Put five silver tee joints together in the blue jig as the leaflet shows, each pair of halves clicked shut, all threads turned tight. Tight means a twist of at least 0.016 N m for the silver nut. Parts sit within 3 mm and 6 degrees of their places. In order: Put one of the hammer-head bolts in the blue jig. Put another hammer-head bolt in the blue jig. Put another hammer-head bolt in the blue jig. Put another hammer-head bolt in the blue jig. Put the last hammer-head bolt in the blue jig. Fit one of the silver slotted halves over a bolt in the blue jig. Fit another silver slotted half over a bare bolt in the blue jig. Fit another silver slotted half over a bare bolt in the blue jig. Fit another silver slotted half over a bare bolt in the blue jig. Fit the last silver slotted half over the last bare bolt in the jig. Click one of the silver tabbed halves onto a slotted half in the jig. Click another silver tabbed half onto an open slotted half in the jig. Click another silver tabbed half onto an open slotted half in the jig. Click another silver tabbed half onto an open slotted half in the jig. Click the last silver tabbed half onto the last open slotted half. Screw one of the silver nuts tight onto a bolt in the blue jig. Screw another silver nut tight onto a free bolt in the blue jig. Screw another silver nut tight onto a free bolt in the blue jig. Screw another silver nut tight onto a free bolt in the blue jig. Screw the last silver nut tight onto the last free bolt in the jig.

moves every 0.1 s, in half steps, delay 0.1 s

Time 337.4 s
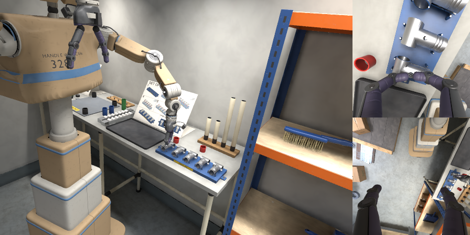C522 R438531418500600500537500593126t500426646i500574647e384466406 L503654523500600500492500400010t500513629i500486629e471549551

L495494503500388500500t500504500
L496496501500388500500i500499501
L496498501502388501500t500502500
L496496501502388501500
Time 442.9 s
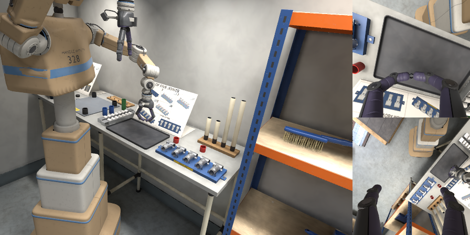C522 R453531467500600500505500600126t500426646i500574647e406466437 L466640554500600500402500518005t500512630i500490630e442548595

L513498462501480498500
L506498477500488500500
L501496490
L499496498499498498500
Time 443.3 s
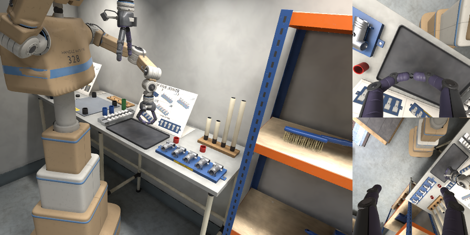C522 R453531467500600500505500600126t500426646i500574647e406466437 L469640547499600500400499507005t500512630i500490630e442549587

hold
hold
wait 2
L497498503
L496500505
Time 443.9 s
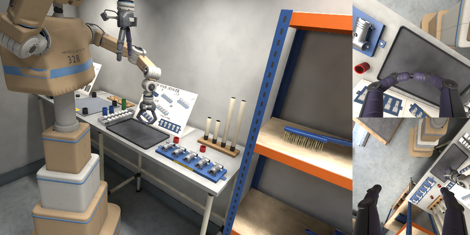C522 R453531467500600500505500600126t500426646i500574647e406466437 L469640547500600500400500507005t500512630i500490630e442549588

hold
hold
L496496501
hold
B501500500
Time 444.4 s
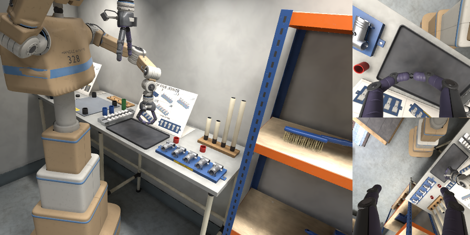C522 R453531467500600500505500600126t500426646i500574647e406466437 L469640548500600500400500507005t500512630i500490630e442549589

B504497500
B509494500
B515491500
B520488500
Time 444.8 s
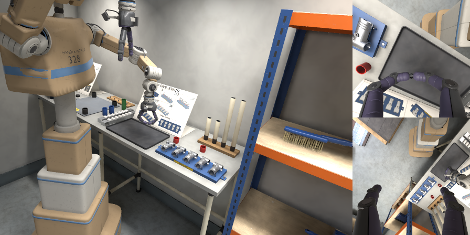C522 R456531465500600500505500600126t500426646i500574647e410466435 L472640546500600500400500507005t500512630i500490630e446549586

B524484500
B528482500
B533479500
B536477500
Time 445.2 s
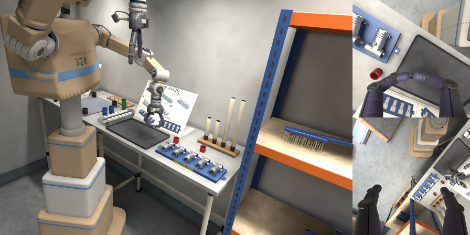C522 R468531456500600500505500600126t500426646i500574647e421466427 L484640537500600500400500507005t500512630i500490630e458549578

B538475500
B539475500
B541474500
B542473500
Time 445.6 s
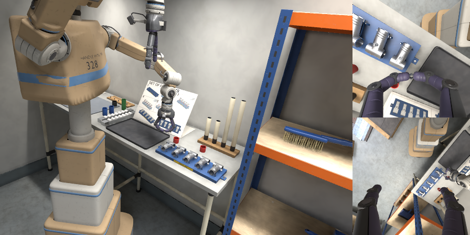C522 R485531444500600500505500600126t500426646i500574647e438466415 L500640525500600500400500507005t500512630i500490630e474549566

B541474500
B541475500
B539475499
B537476499
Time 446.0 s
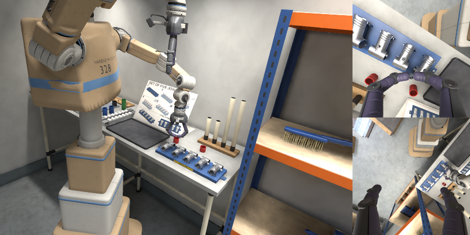C522 R502531432500600500505500600126t500426646i500574647e454466403 L517640513500600500400500507005t500512630i500490630e491549554

B534478500
B529481500
B525484500
L495496503500500500500 B521487500
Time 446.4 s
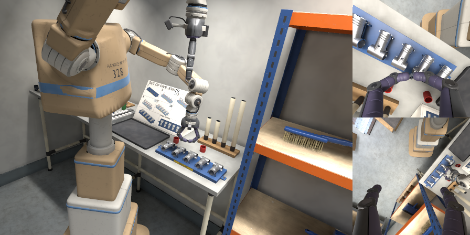C522 R514531422500600500505500600126t500426646i500574647e467466393 L530640504500600500400500507005t500512630i500490630e504549545

B516490500
B511493500
B506496500
hold
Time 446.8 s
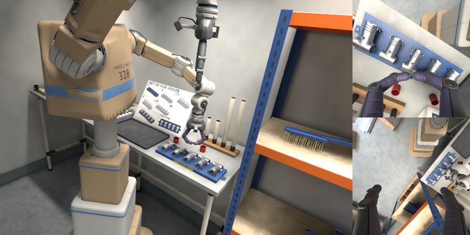C522 R519531419500600500505500600126t500426646i500574647e472466390 L535640500500600500400500507005t500512630i500490630e509549541

hold
hold
hold
hold
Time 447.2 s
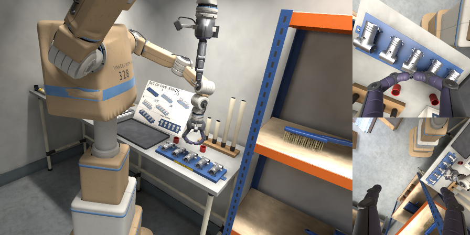C522 R519531419500600500505500600126t500426646i500574647e472466390 L535640501500600500400500507005t500512630i500490630e509549541

hold
hold
hold
R496498501 L494506500
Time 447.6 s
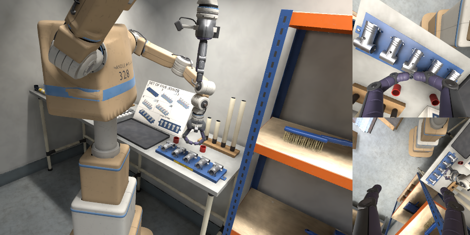C522 R519531419500600500505500600126t500426646i500574647e472466390 L535640500500600500400500507005t500512630i500490630e509549541

L491516502
L491524502
L494530500
L494530500
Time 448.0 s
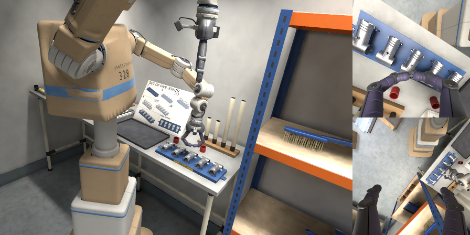C522 R519531419500600500505500600126t500426646i500574647e472466390 L534646501500600500400500507005t500512630i500490630e508552540

L496522501
L496514501
L496508499
hold
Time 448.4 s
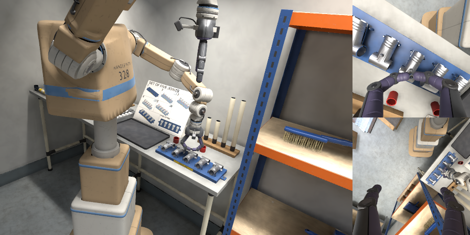C522 R519531419500600500505500600126t500426646i500574647e472466390 L534650500500600500400500507005t500512630i500490630e507554539

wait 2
L497498503
L497504503
L498506501
L498506501
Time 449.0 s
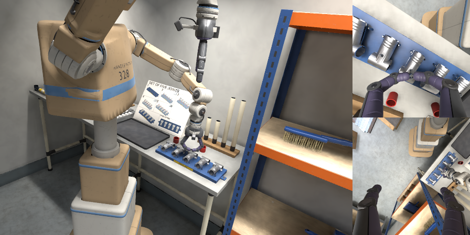C522 R519531419500600500505500600126t500426646i500574647e472466390 L534651501500600500400500507005t500512630i500490630e506555538

L496508501
L496508501
L498506501
L498504501
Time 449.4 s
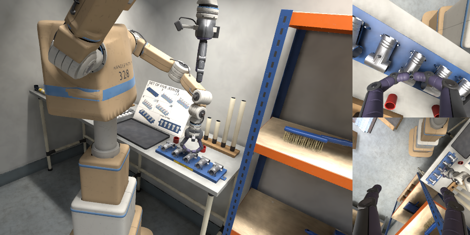C522 R519531419500600500505500600126t500426646i500574647e472466390 L534653501500600500400500507005t500512630i500490630e506556538

L496504499
L496502499
L498502501
L498502501
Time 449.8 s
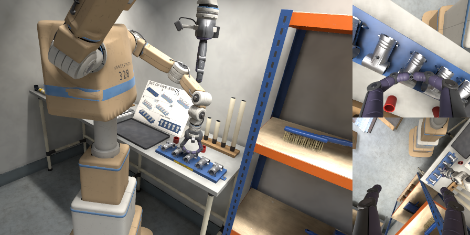C522 R519531419500600500505500600126t500426646i500574647e472466390 L534655501500600500400500507005t500512630i500490630e505557537

hold
L498496501
hold
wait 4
L496498499500516500500
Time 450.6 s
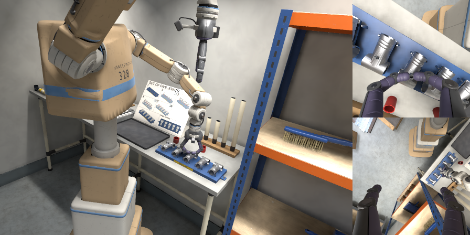C522 R519531419500600500505500600126t500426646i500574647e472466390 L534655501500600500400500507005t500512630i500490630e505557537

L496498499500536500500
L498498501500558500500
L498498501500574500500
L496498501500590500500
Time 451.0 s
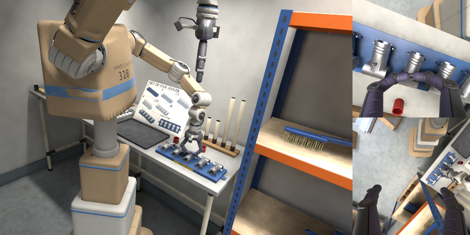C522 R519531419500600500505500600126t500426646i500574647e472466390 L534655501500600500408500538005t500512630i500490630e506555536

L496496501500602500500
L498496501500608500500e508476488
L498498501500608500500
L498498501500608500500
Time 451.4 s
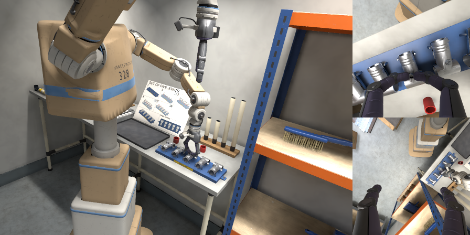C522 R519531419500600500505500600126t500426646i500574647e472466390 L534655501500600500460500592005t500512630i500490630e508551534

L498498501500608500500
L498498501499610502500
L498498501499608502500t500496497i500507497e501492490
L498498501500608500500e500498494
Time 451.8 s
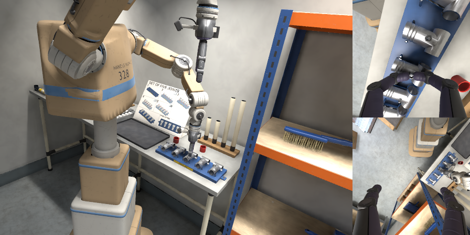C522 R519531419500600500505500600126t500426646i500574647e472466390 L534655500500600500539500592005t500512630i500490630e509547532

L498498501500606500500e496502499
L498498501500606500500e496504501
L497498503500608500500
L497498503500608500500e499498498
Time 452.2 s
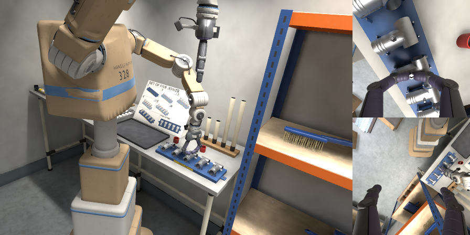C522 R519531419500600500505500600126t500426646i500574647e472466390 L533655500500600500594500535005t500512629i500490630e509547532

L498496501500608500500e498504499
L498496501498610499500e499506502
L499498502498608499500e501502496
L498498501500608500500e500500494
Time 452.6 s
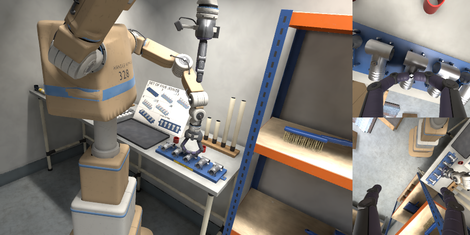C522 R519531419500600500505500600126t500426646i500574647e472466390 L533655501500600500590500456005t500512629i500490630e509547533

L498496499500608500500e497502497
L498496499500608500500e496504499
L498498501498608499500e501502496
L498498501498608499500e501500498
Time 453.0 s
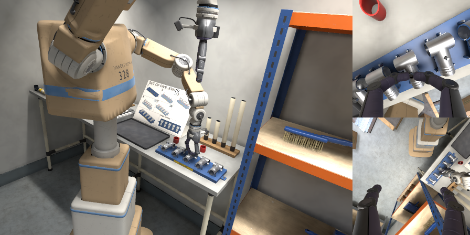C522 R519531419500600500505500600126t500426646i500574647e472466390 L533655501500600500530500405005t500512629i500490630e509547532

L498496501500610500500e499502498
L498498499500610500500
L498498499500600500500
L498496499500566500500
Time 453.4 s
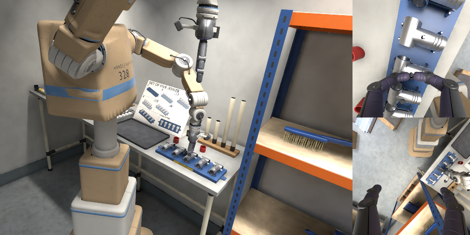C522 R519531419500600500505500600126t500426646i500574647e472466390 L534655501500600500451500413005t500512629i500490630e509545531

hold
hold
L498498501
Lt500496498i500505498
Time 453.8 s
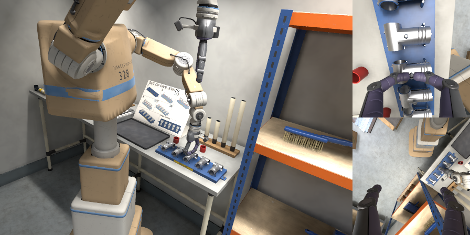C522 R519531419500600500505500600126t500426646i500574647e472466390 L534655501500600500436500423005t500512629i500490630e509545531

L498496501498496499500t500499499i500502499
L496494501500488500500t500501500i500499500
L496494501500462500500t500503500i500497500
L496494501500436500500t500505500i500496500
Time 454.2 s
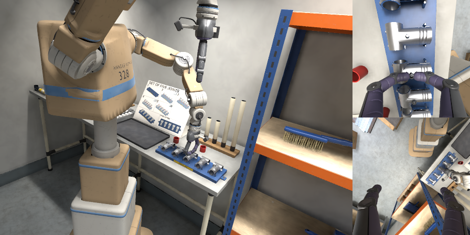C522 R519531419500600500505500600126t500426646i500574647e472466390 L533655500500600500442500418008t500513630i500489631e509545532

L498492501500412500500t500504500
L496494501500398500500t500502500i500497500
L498496501500390500500i500498500
L496498501500388500500i500498500
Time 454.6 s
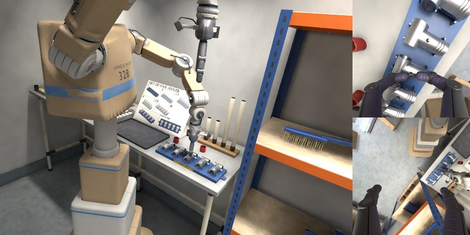C522 R519531419500600500505500600126t500426646i500574647e472466390 L533654500500600500507500400015t500517630i500485630e508549535

L498498501500390500500
L498498501500388500500
L496496501502390501500
L496496501502388501500
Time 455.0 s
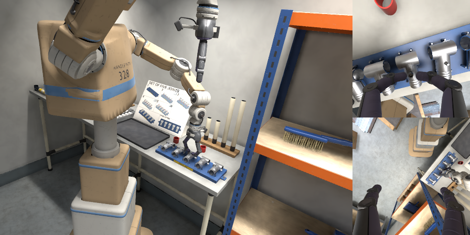C522 R519531419500600500505500600126t500426646i500574647e472466390 L534654501500600499578500438017t500517630i500484631e507554537

L498498501500388500500
L498498501500390500500
L496498501500390500500
L496498501500388500500
